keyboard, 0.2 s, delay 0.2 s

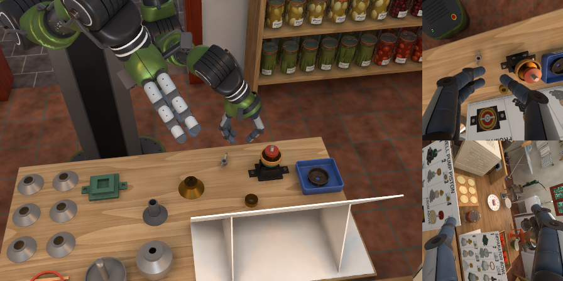R -39 484 459, 55 57 -61, -1 -73 -69, 126, tips 0 -75 146, 12 74 147, -12 74 147. L 72 841 766, 1 100 0, 97 -1 -23, 25, tips 0 21 145, 12 -21 146, -12 -20 147. Camera 968, -1 74 67, 100 1 0

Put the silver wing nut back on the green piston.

L> a5 f16 w1
